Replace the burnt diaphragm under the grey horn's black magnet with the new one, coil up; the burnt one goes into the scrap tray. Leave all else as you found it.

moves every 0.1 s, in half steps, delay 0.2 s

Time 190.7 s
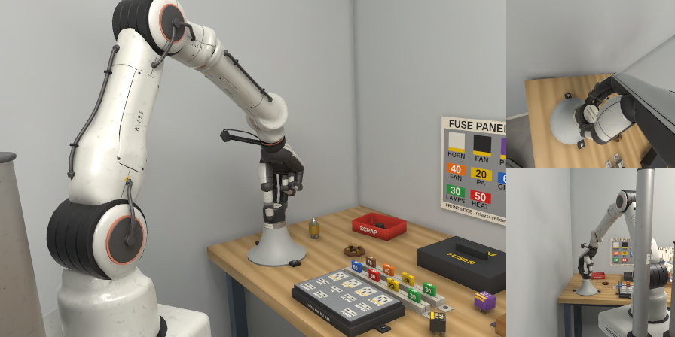C513 R508595563494599486535516593051t522530676i534602678m509602677r486558581l469559573e457478462

R500500496497550499500r499502499
R500500496496552498500
R500500496496556498500
R500500496497562499500
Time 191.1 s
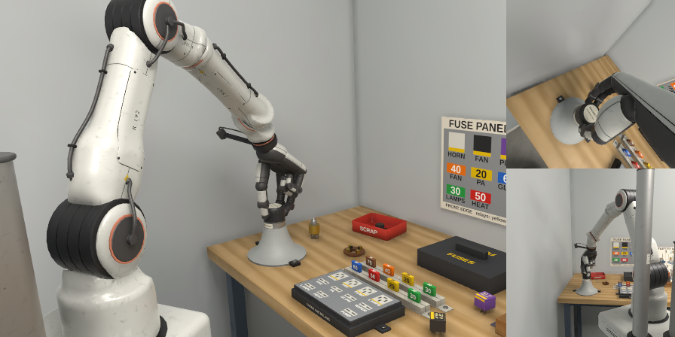C513 R508595563489599489566516574051t522530676i534602678m509602677r486560580l469560572e454477462

R502500495497572499500
R502500495497582499500
R499500494496592498500
R499498494497602499500
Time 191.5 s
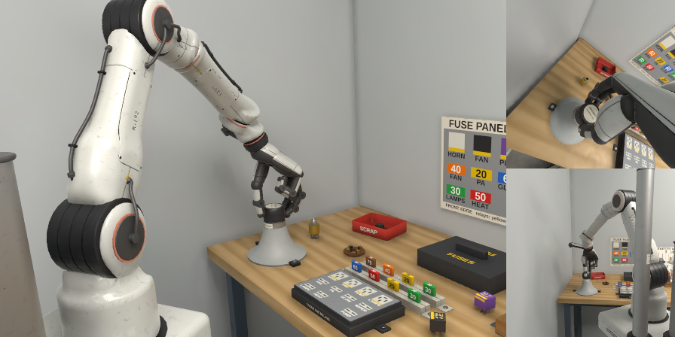C513 R508595563485599495592516536051t522530676i534602678m509601677r485561580l469560572e452478466

R499500494497606499500
R499500494497604499500
R498500497498606501500
R498500497498608501500
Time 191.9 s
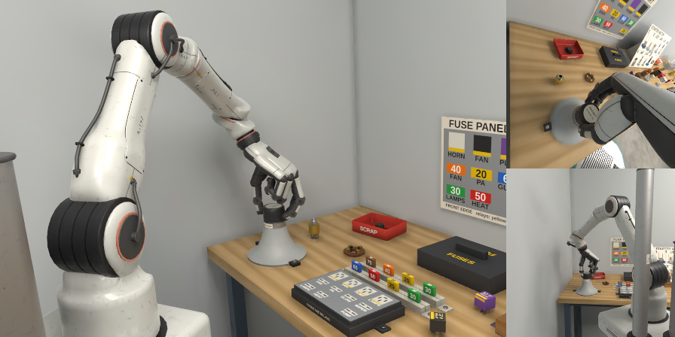C513 R508595563486599506592515465050t522530676i534602678m509601677r485561580l469560572e453484477

R498498497498606501500
R496498498499604503500
R496500498499606503500
R497500499501604502500
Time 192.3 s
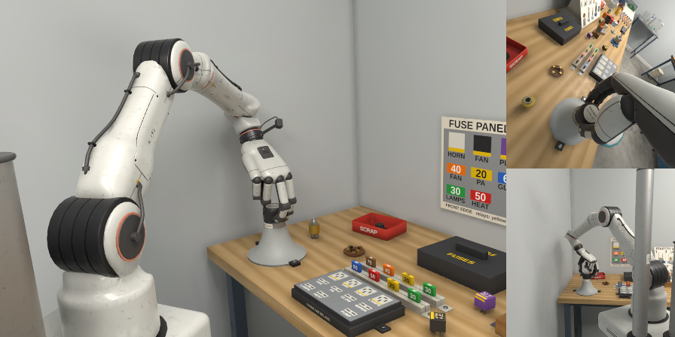C513 R508595563494599514549515414050t522530676i534602678m509602677r485561580l469560572e458497489

R497498499501596502500
R497498499501582502500
R499498498501546502500
R499498498501514502500
